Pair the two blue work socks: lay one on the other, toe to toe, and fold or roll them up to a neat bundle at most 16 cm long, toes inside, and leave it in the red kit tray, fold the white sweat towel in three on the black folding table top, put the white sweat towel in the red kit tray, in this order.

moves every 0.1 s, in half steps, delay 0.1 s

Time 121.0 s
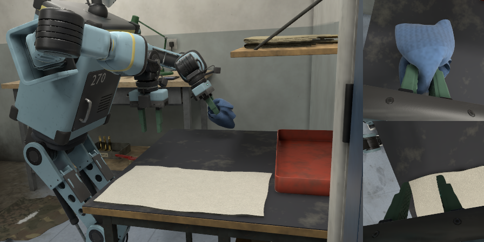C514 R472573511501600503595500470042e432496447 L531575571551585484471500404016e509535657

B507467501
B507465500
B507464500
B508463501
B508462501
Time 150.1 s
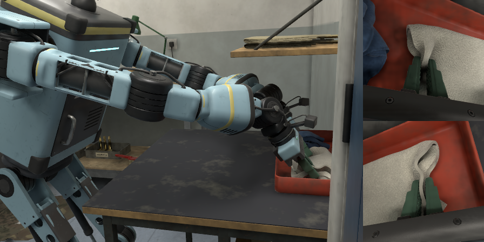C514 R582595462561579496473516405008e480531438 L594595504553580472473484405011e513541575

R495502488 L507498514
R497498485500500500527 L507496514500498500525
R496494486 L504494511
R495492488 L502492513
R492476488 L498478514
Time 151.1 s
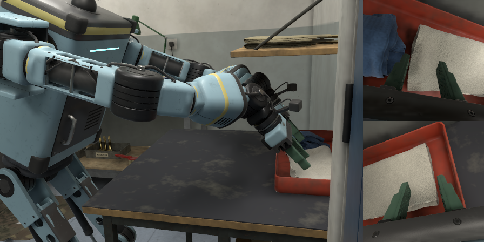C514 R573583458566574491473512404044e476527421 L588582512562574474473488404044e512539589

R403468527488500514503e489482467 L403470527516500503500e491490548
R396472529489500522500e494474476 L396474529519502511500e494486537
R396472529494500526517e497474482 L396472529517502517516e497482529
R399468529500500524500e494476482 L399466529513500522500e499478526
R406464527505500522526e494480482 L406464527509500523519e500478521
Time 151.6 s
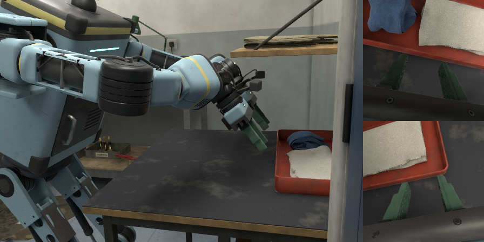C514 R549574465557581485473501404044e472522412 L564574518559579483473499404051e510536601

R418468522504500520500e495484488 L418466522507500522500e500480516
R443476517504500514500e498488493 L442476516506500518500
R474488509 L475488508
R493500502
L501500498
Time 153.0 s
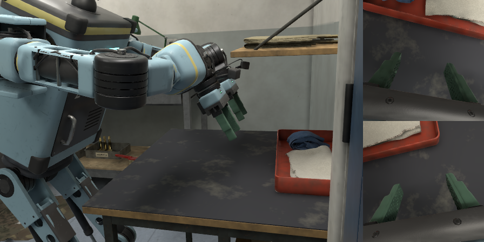C514 R531567470545588488473500404070e471519408 L546567524545588487473500404070e510532605

done
